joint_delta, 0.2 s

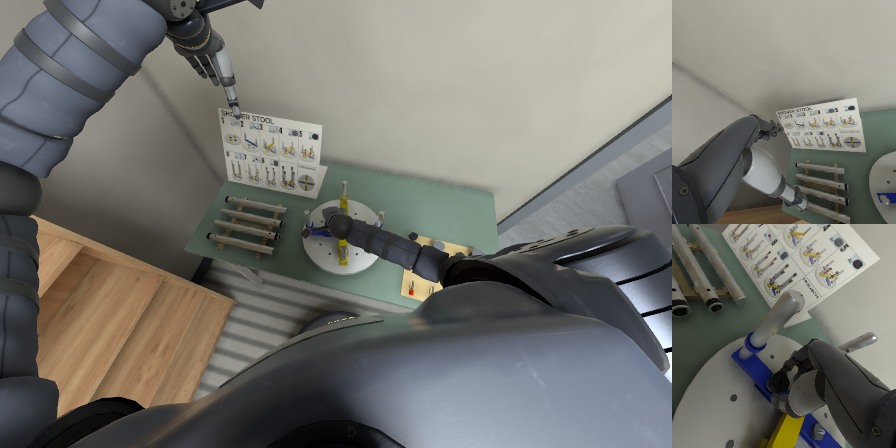R joints 10 21 -45 90 -8 -60 57, 479 -131 70, 0 0 -100, 100 -10 0, 16, tips 13 24 125, 17 65 125, 7 44 70, -10 41 63, -22 40 57. L joints 87 17 -67 91 52 -98 63, 603 24 539, 0 0 -100, -100 0 0, 96, tips 15 12 123, 21 -106 124, 4 -106 125, -13 -107 122, -28 -104 102. Torso joints 845. Base. Head -20 62. Camera 111 -23 819, 44 -16 -88, -34 -94 0

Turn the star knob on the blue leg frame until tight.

R501498500500500499501501t504498499i498504500m500500499r500500500l500500500 B500500500 E501500
